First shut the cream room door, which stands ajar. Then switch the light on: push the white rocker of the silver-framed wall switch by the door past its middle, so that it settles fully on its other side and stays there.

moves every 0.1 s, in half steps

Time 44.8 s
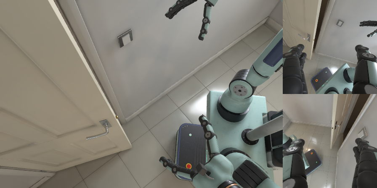C567 R540671405446564445431504572152t500408677i515590678m485590678e643639383 L527663277460555573563459566152t500592677i515409678m485409678e628660188

hold
L486504504t500496500i500504500m500504500
L464508510499500502500t500493500i500508500m500508500
L439514516500502503500t500490500i500510500m500510500
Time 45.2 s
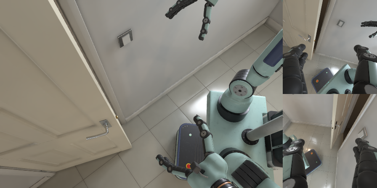C567 R540671405446564445431504573152t500408677i515590678m485590678e643639383 L522664278460555573564459565149t500587677i515416678m485416678e626658190

L418520520501502506500t500489500i500510500m500510500
L406526522499504507500t500490500i500510500m500510500
L399528525499504507500t500492500i500511500m500511500
L395528527500504510500t500494500i500511500m500511500
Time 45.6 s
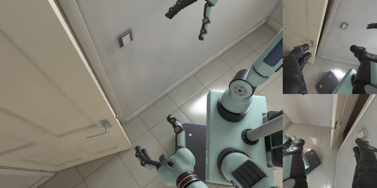C567 R540671405446564445431504573152t500408677i515590678m485590678e643639383 L502670284460554575568462563124t500575677i515428678m485428678e612651196

L393530525499504512500t500495500i500511500m500511500e424468547
L397530523500504513500t500494500i500511500m500511500
L402528524500504513500t500493500i500511500m500511500
L404528521499504514500t500492500i500511500m500511500
